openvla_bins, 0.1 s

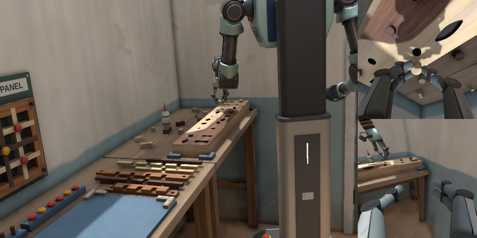R 662 -116 2077, -69 11 71, 68 -23 70, 58, tips 0 -38 146, 12 37 147, -12 37 147. L 238 -108 2159, 2 90 44, -90 21 -38, 13, tips 0 16 146, 12 -15 146, -12 -14 147. Base. Camera 534, -9 -97 -23

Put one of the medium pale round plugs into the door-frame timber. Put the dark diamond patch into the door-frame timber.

132 129 122 128 128 128 118 128 128 128 128 128 128 128 128 128 130 128 130 128 128 128 0 128 128 128 128 128 128 128 128 128 128 128 128
